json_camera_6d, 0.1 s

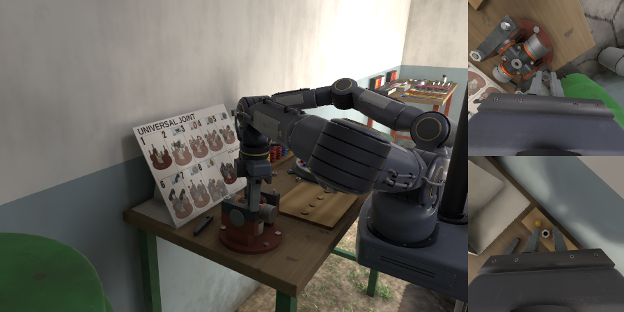R -1 -9 1459, -52 84 16, -25 -33 91, 26. L 45 114 860, -1 94 34, 25 33 -91, 16. Base. Camera 1375, 1 -94 -34
{"right": {"position": [-0.001, -0.009, 1.459], "rotation": [-0.818, -0.430, -0.383, -0.253, -0.328, 0.910], "gripper": 0.026}, "left": {"position": [0.045, 0.114, 0.860], "rotation": [0.969, -0.072, 0.238, 0.248, 0.328, -0.911], "gripper": 0.016}, "base": [0.000, 0.000, 0.000]}

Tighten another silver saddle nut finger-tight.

{"right": {"position": [-0.001, -0.009, 1.458], "rotation": [-0.817, -0.431, -0.383, -0.253, -0.328, 0.910], "gripper": 0.026}, "left": {"position": [0.046, 0.114, 0.859], "rotation": [0.984, 0.069, -0.162, -0.176, 0.331, -0.927], "gripper": 0.009}, "base": [0.000, 0.000, 0.000]}
